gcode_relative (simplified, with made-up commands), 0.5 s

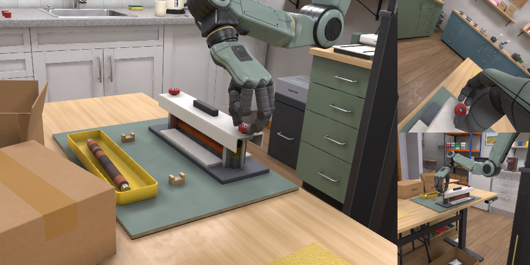R 452 281 130, 0 0 -100, -46 89 0, 30, tips 20 32 148, 31 80 150, 8 81 150, -14 48 80. Base. Camera 714 1079 421, -19 -91 -36, -98 18 5

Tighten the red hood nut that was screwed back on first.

G91 G1 X0.0 Y-0.3 Z-2.6 A0.0 B0.0 C0.0 S6.9
M100 (thumb) 1.2 16.6 -5.0
M100 (index) -1.0 -7.1 -2.2
M100 (middle) -0.5 -6.9 -3.3
M100 (ring) 0.0 -0.2 -3.7
